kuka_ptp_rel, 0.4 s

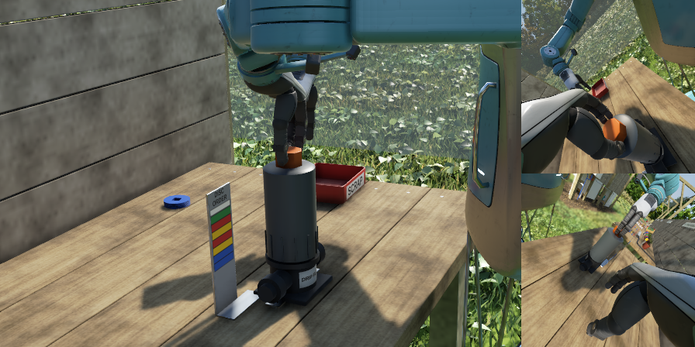R joints 80 71 -83 111 106 -54 -44, 423 -254 175, 0 0 -100, 26 97 0, 69, tips 15 5 125, 21 88 126, 4 89 125. L joints 102 27 -100 103 111 -49 -32, 409 -4 224, 1 1 -100, 16 99 1, 46, tips 15 -16 124, 21 -77 126, 4 -77 125. Torso joints 322. Base. Camera 262 1017 509, 18 -94 -30, -98 -17 -5

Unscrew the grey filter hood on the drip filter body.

R: PTP_REL {A1 0.06, A2 0.07, A3 0.03, A4 0.12, A5 -0.02, A6 -0.03, A7 0.09}
R: GRIP(69.5)
L: PTP_REL {A1 -5.43, A2 -13.82, A3 7.16, A4 -22.91, A5 11.63, A6 -31.98, A7 -46.70}
L: GRIP(46.7)
